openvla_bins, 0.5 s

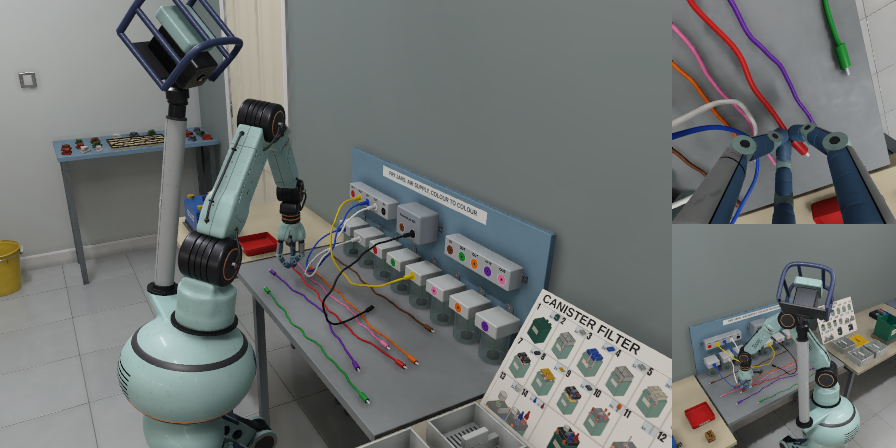R -143 129 1879, -1 93 37, -86 -19 47, 0, tips 0 -2 146, 10 8 146, -6 3 143. Base. Camera 871, 0 -93 -37

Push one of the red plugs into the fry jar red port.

128 128 128 128 128 128 80 128 130 124 125 126 123 131 126 124 128 128 128
